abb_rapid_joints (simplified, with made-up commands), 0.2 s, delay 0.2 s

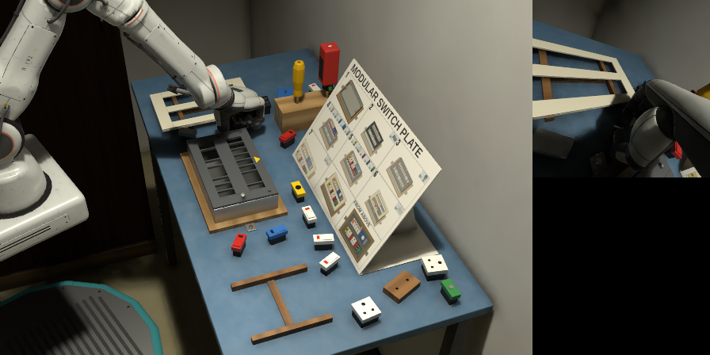R joints 13 30 116 82 27 -126, 647 -26 0, 5 2 -100, 91 41 5, 4, tips 24 48 155, 25 85 157, 9 61 106, -14 57 94, -30 56 85. Torso joints 496. Base. Camera -160 -1231 1155, 45 59 -67, 79 -61 -1
MoveAbsJ [13.0,30.2,115.9,82.5,26.6,-126.2], v10, fine, tool0;
g_MoveTo 4.3;
Set_thumb [24.5,47.8,154.8];
Set_index [25.5,85.4,157.0];
Set_middle [8.8,61.4,105.7];
Set_ring [-14.2,57.1,93.6];
Set_little [-30.4,55.6,84.5];
Set_torso [496.0];
Set_base [0.0,0.0,0.0];

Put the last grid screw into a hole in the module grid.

MoveAbsJ [13.0,30.4,115.8,83.0,26.6,-126.8], v10, fine, tool0;
g_MoveTo 2.9;
Set_thumb [23.7,50.3,154.5];
Set_index [25.2,83.6,156.2];
Set_middle [8.8,61.6,106.0];
Set_ring [-14.3,57.2,93.8];
Set_little [-30.0,55.5,83.7];
